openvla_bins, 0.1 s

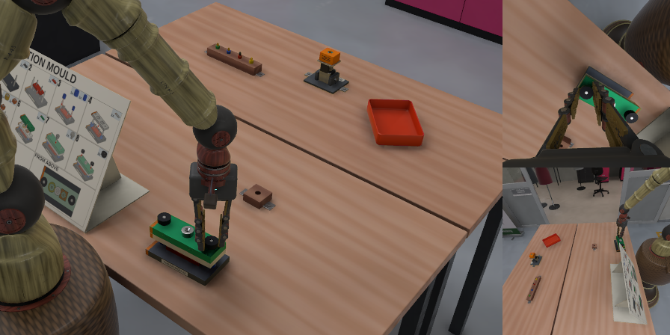R -82 145 1454, -6 79 61, -100 -4 -4, 28. Base. Camera 1100, 5 -79 -61

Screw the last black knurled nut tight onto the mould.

128 128 128 125 163 154 0 128 128 128
